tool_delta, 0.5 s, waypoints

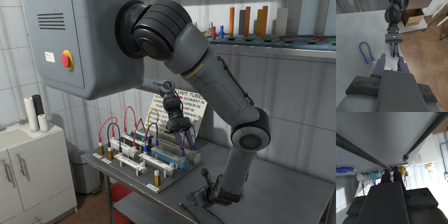R 74 733 928, -51 55 66, -79 0 -61, 12. L 63 538 1017, 28 69 -67, -92 0 -39, 36. Base. Camera 1615, -1 35 94, 100 3 0

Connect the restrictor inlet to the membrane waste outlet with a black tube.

R406500427500514557488 L441501555500500500500 B500500500
